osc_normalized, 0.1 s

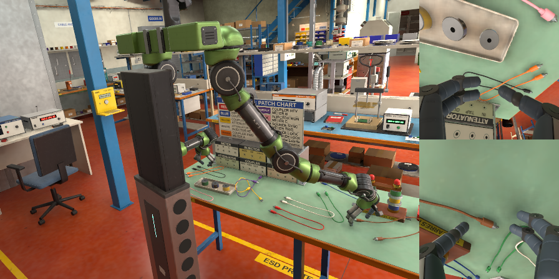R 555 -523 22, 11 25 -96, -92 40 0, 73, tips 0 -42 142, 12 54 144, -12 41 143. L 372 318 111, 25 12 -96, -43 90 1, 26, tips 0 22 129, 12 -21 131, -12 -21 131. Base. Camera -623 -971 838, 59 74 -33, 76 -65 -9

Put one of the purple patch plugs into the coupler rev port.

[-0.002, -0.002, 0.038, 0.000, 0.000, 0.000, -0.06, 0.000, 0.000, 0.000, 0.000, -0.006, 0.001, 0.000, 0.000, 0.000, 0.000, 0.000, 0.000, 0.000, 0.000, 0.000, 0.58, 0.000, 0.000, 0.000, 0.000, 0.000, 0.000, 0.000, 0.000, 0.000, 0.000, 0.000, 0.000]
